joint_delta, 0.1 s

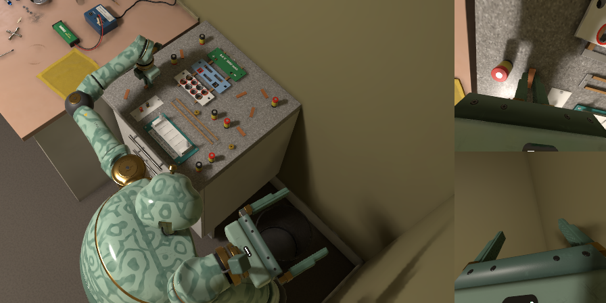R joints 170 10 -16 69 98 -164 -90, 349 -233 745, 99 3 10, 3 -100 -2, 110. L joints 115 105 -87 91 -131 118 -37, 363 654 16, 0 1 -100, 31 -95 -1, 11. Torso joints 121. Base. Camera 95 -380 1508, 24 38 -89, 88 -47 4

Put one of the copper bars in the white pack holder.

L488503544548483549516497
